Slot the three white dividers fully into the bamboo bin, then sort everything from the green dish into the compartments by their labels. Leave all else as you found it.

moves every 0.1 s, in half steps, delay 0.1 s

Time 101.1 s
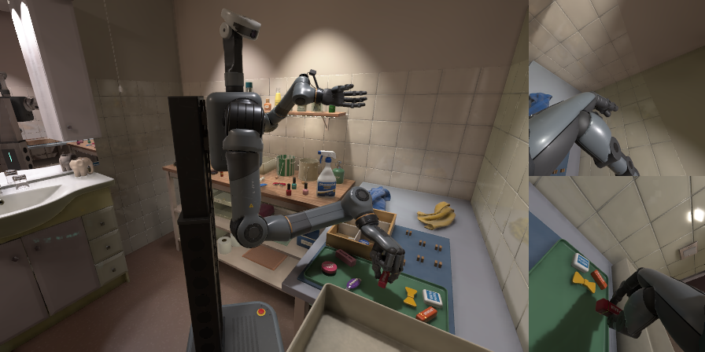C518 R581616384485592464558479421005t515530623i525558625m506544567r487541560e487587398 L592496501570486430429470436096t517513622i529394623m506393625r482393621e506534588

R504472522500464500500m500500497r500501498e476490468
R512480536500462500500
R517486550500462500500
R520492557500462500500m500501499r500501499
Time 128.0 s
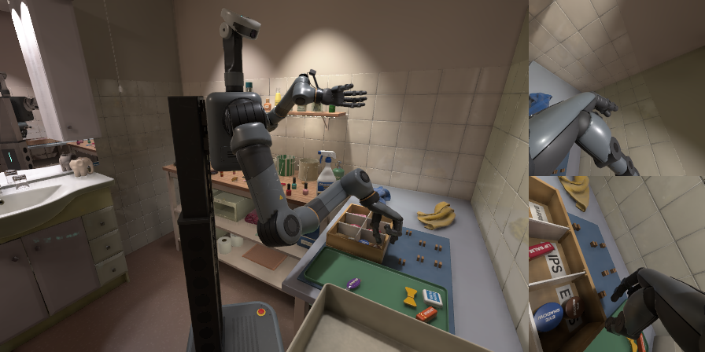C518 R600615420495595468598498480016t516524624i525568625m506544575r487540567e508579384 L592496501570486430429470436096t517513622i529394623m506393625r482393621e506534588

R495506416486536498500e498498494
R494506415487536500500e501498494
R495508414487536500500e504498495
R494510412487536500500e504496495
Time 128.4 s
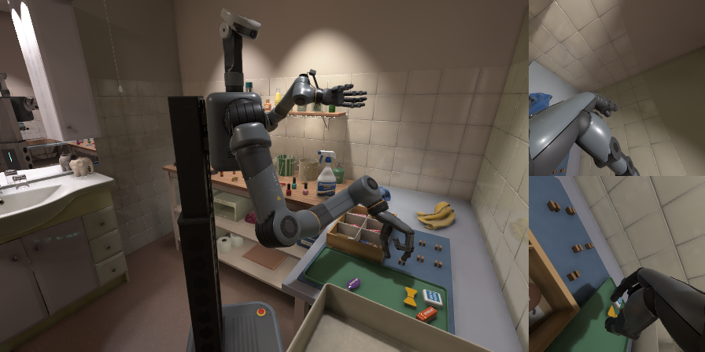C518 R599616399485591461587493452016t516524624i525568625m506544575r487540567e507579383 L592496501570486430429470436096t517513622i529394623m506393625r482393621e506534588

R495514414487536500500e505496496
R497520432489532498500e511498504
R499522461490526497500e514500512
R500520483492520499500
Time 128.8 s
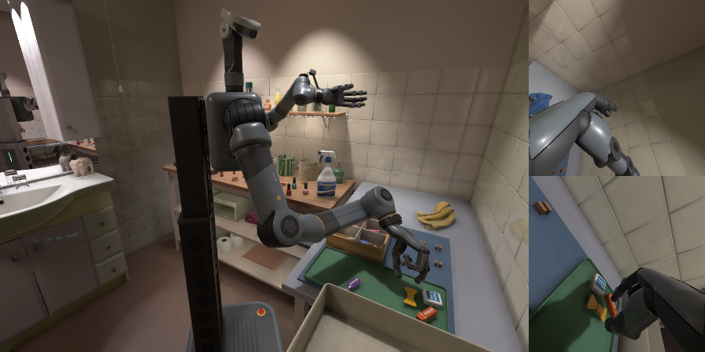C518 R598620383476588459573488432016t516524624i525568625m506544575r487540567e509578383 L592496501570486430429470436096t517513622i529394623m506393625r482393621e506534588

R501514494494512499500
R500508500497506500500
hold
hold
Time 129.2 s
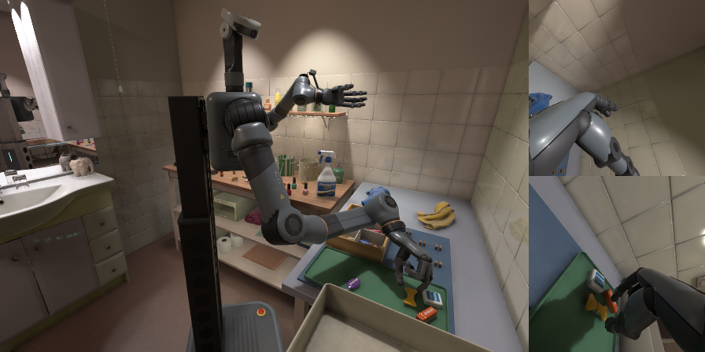C518 R598623381473586458567485427016t516524624i525568625m506544575r487540567e511579385 L592496501570486430429470436096t517513622i529394623m506393625r482393621e506534588

hold
hold
R501510502500496500500
R502522503501490502500
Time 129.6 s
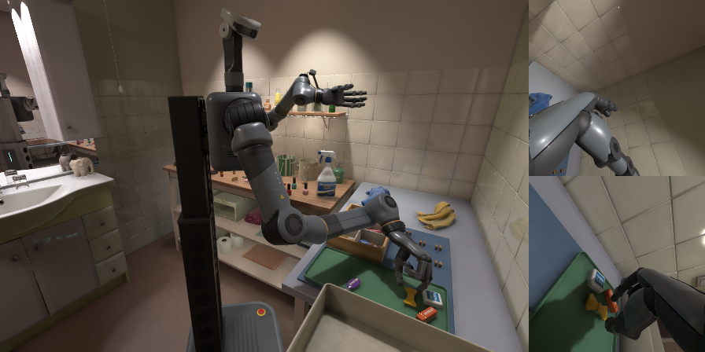C518 R598623382473586457567485427016t516524624i525568625m506544575r487540567e511579385 L592496501570486430429470436096t517513622i529394623m506393625r482393621e506534588

R502528503
R501526502500496500500
R501522502
R500520500
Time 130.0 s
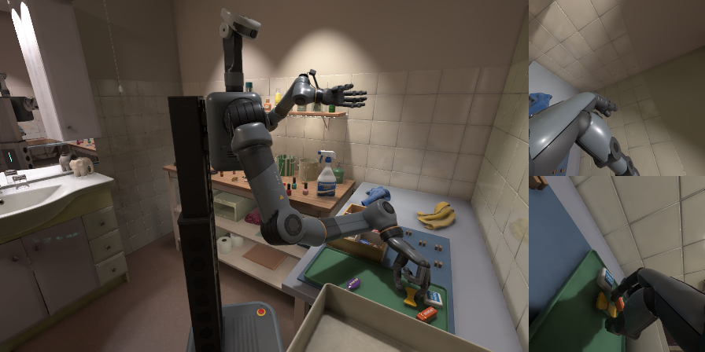C518 R598629382474586456570486430016t516524624i525568625m506544575r487540567e510579386 L592496501570486430429470436096t517513622i529394623m506393625r482393621e506534588

R500512500
hold
hold
Rt501506500i500496500
hold
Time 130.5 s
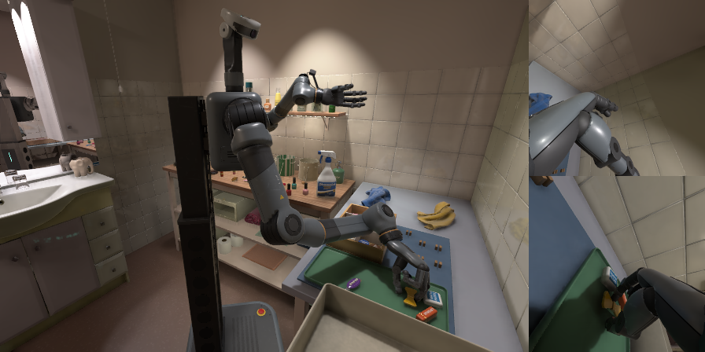C518 R598630382475586456570486430015t516525624i525568625m506544575r487540567e510579386 L592496501570486430429470436096t517513622i529394623m506393625r482393621e506534588

Rt501506500i500496500
Rt500505500i500495500
Rt500505500
Rt500505500i500495500
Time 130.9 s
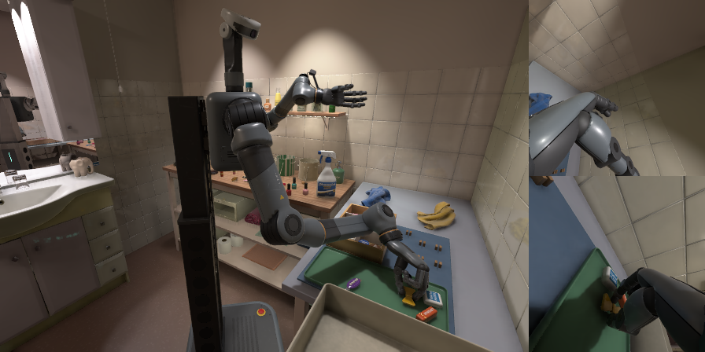C518 R598630382475586456570486430005t517532624i525562625m506544575r487540567e510579386 L592496501570486430429470436096t517513622i529394623m506393625r482393621e506534588

Rt500501500i500499500
Rt500506498i499494498m500500499r500500499
Rt501512496i499488496m500500497r500500497
Rt502516494i499485494
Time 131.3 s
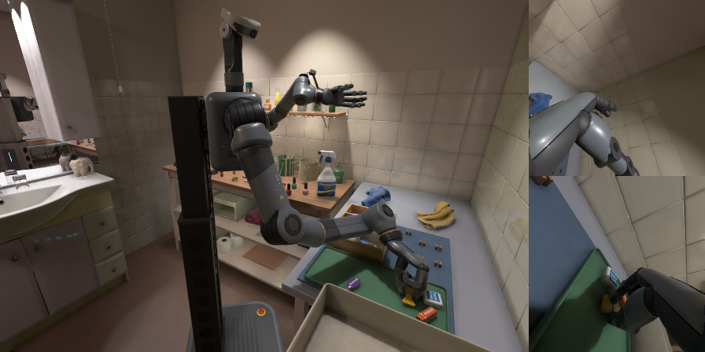C518 R598630382475586456570486430003t516533624i525561625m506544574r487540566e510579386 L592496501570486430429470436096t517513622i529394623m506393625r482393621e506534588

R500486500m500500497r500500497
R500460500t504515495i499484494m500500497r500500497
R498438501502494499500m500500497r500500497
R497426502502484499500m500500497r500500497
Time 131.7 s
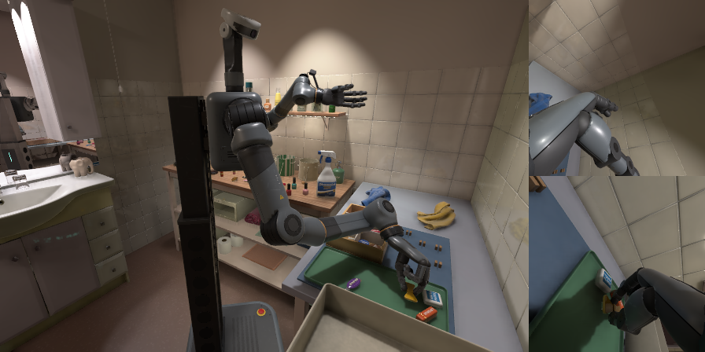C518 R598623382476587457572486432001t515535623i525560625m506544570r487540562e509579384 L592496501570486430429470436096t517513622i529394623m506393625r482393621e506534588

R499432508500474497500e481486462
R503448520500468497500m500500497r500501497
R508468541500464497500
R515480564500464497500m500500497r500501498
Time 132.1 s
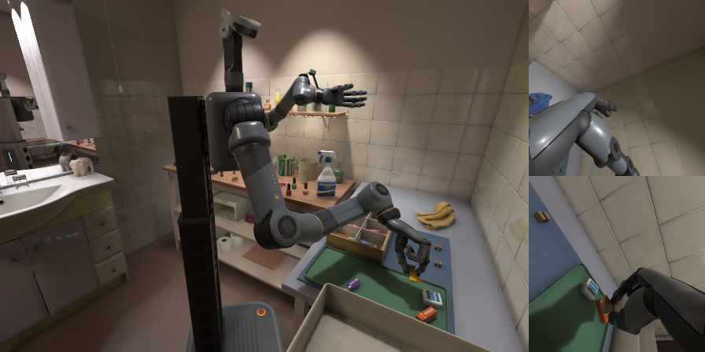C518 R599611387488587453585484449001t515535623i525560625m506544566r487541558e505576378 L592496501570486430429470436096t517513622i529394623m506393625r482393621e506534588

R519490578502462496500
R521494582503462498500m500501498r500501499
R519498578503462498500
R519498578502462496500e513496498
